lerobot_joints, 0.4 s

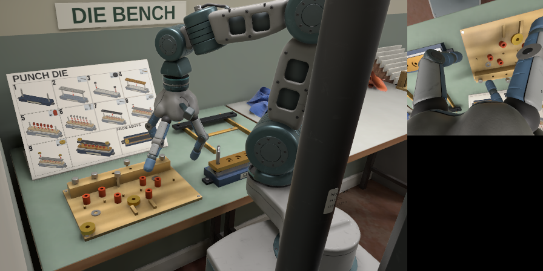R joints 0 -43 -15 129 1 66 1, 404 164 108, 0 -1 -100, 74 67 0, 81, tips 0 -49 158, 124 0 138, 0 51 158, -124 0 138. Torso joints 498. Base. Camera -296 411 514, 81 -37 -44, -40 -92 4
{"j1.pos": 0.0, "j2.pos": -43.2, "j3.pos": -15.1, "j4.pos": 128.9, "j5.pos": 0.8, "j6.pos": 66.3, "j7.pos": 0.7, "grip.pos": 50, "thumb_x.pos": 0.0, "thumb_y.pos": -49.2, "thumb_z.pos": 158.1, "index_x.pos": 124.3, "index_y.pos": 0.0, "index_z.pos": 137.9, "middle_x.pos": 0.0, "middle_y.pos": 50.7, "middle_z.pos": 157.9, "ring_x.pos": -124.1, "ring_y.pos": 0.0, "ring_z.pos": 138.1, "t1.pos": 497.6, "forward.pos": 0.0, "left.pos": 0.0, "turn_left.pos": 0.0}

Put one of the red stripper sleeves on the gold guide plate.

{"j1.pos": -5.8, "j2.pos": -41.9, "j3.pos": -9.3, "j4.pos": 126.3, "j5.pos": -0.1, "j6.pos": 62.9, "j7.pos": 8.2, "grip.pos": 26, "thumb_x.pos": 0.0, "thumb_y.pos": -28.5, "thumb_z.pos": 157.6, "index_x.pos": 124.2, "index_y.pos": 0.0, "index_z.pos": 138.1, "middle_x.pos": 0.0, "middle_y.pos": 31.0, "middle_z.pos": 157.6, "ring_x.pos": -123.7, "ring_y.pos": 0.0, "ring_z.pos": 137.5, "t1.pos": 497.6, "forward.pos": -0.1, "left.pos": 0.0, "turn_left.pos": 0.0}
